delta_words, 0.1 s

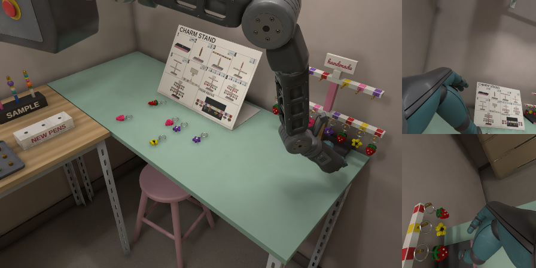R 418 648 747, 52 42 75, 55 51 -66, 23, tips 15 21 124, 15 73 125, 6 43 74, -10 40 66. L -542 396 1118, 83 52 -21, -45 38 -81, 96, tips 15 12 123, 21 -106 124, 4 -106 125, -13 -107 122. Base. Camera 724, 0 61 79, 100 0 0

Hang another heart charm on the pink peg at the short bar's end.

R left 53 down 7 away 27 tipnear 2 tipleft 7 open 1t500500500i500500500m500500500r500500500 L right 0 B500500500
